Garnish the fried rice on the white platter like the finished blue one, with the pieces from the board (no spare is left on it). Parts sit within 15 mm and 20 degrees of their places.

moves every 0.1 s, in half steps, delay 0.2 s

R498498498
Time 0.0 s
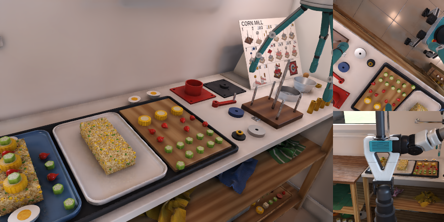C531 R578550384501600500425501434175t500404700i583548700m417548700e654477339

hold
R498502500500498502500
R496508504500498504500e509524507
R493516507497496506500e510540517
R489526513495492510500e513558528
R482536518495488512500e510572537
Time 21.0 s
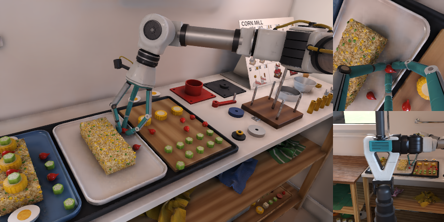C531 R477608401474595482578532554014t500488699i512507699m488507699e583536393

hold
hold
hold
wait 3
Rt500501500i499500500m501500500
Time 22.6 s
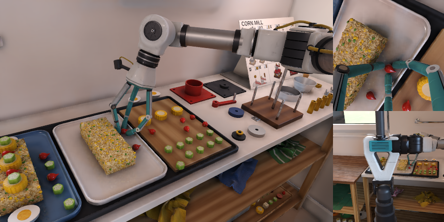C531 R477608401473595482577532554019t500484700i515508698m486507698e583536393

R518448502503506492500m498502501
R536444500506516483500t500498500i499500500m501500500
R559452496511528471500
R579466494516538461500
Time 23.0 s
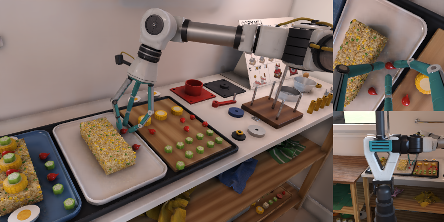C531 R479603402475595483579531553023t500484700i517509699m484509699e584535394

R585478495520542460500
R579492496520538464500e512464503
R559498496515528473500
R534500498510516485500
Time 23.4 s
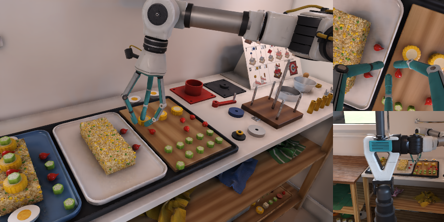C531 R493599402493600496593508536023t500482700i516509699m485509699e587527395

hold
hold
hold
hold
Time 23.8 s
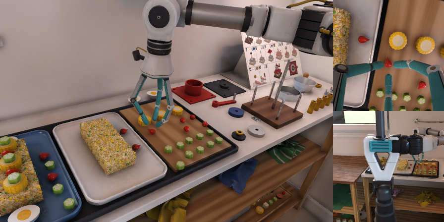C531 R498599403499600500596501530023t500482700i516509699m485509699e587525395

R500522496t500497500i502501500m498501500
R500544496
R500552496
R498542498
R500524498
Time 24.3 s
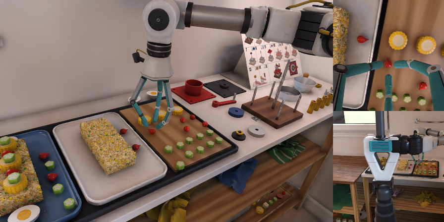C531 R498602402500600500595500530027t500480700i517510699m483510699e587526395

R500510498500500500500
hold
R500500496
hold
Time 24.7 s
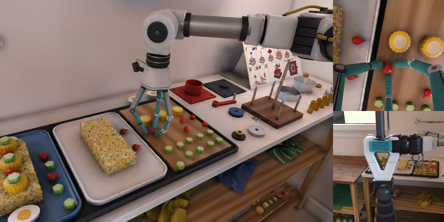C531 R498607403500600500595500530028t500479700i518510699m483510699e587528394

hold
Rt500505500i496498500m504498500
hold
Rt500505500
Rt500505500i496498500m504498500
Rt500505500m503498500
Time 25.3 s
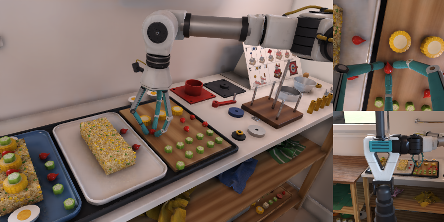C531 R498607402499600500595501530020t500483700i515508699m486508699e587528394

Rt500505500i496498500m503498500
Rt500502499i499499499m501499499
hold
R500488498i499499499
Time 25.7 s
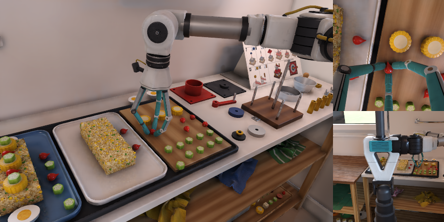C531 R498607402499600500595501530015t500487700i512507700m488507700e587528394

R500464498t500501500m501499500
R489446489500516500500
R469442469500542500500
R446450444500572500500
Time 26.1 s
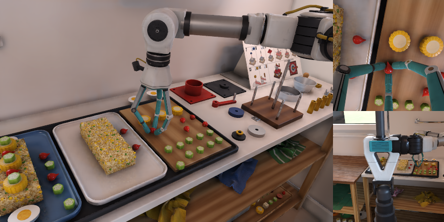C531 R498605402500600500596500530015t500486699i513507699m488507699e587528394

R425460426500596498500
R415466413500612498500
R409472408500620498500
R407478406500624500500e402496494
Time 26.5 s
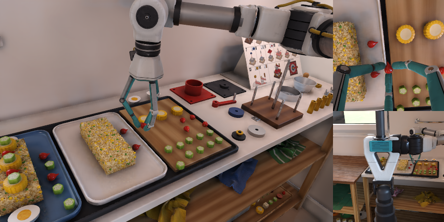C531 R490598394500600500600500492015t500486700i513507699m488507699e581526395

R408484404502624500500
R408490404502624500500
R406496404500624500500m502500499
R413502410500616500500
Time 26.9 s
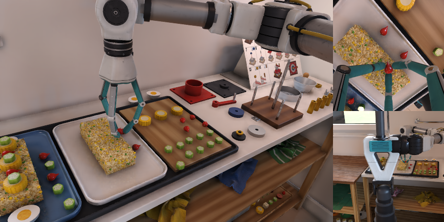C531 R475595380500600500574500432015t500486700i512507699m488507699e565525394

R426508424500600500500
R448530444500572500500m501499500
R471562467500542502500
R490578485500520502500i499500500
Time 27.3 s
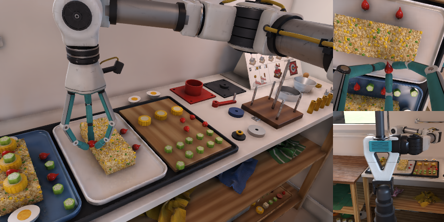C531 R461596366501600500517500402015t500486700i513507699m489508699e546527390

R499572494
R500548496
hold
hold
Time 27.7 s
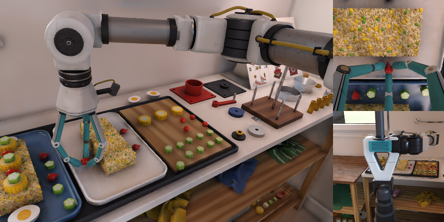C531 R460606364500600500509500400015t500486700i513508699m488508699e545532389

R500502498
Ri498499500
hold
Ri499499500
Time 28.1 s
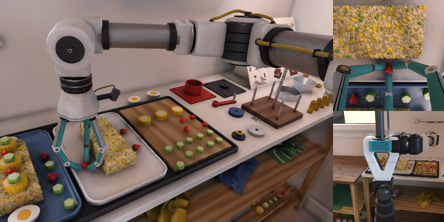C531 R459608364500600500509500400015t500487699i513508699m488508699e545533389

Rm501500500
Rt500499500i501500500m499500500
Rt500498500i502501500m499501500
Rt500497500m498501500
Rt500497500i503502500m497502500
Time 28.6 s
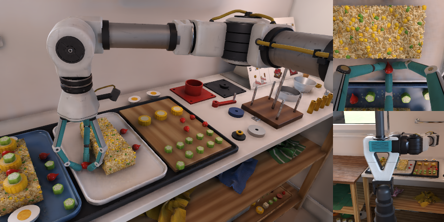C531 R460608364500600500509500400016t500486699i513508699m488508699e545533389

Rt500497500i503502500
Ri503502500m497502500
R500494498t500498501
R500466498t500498501i502501501
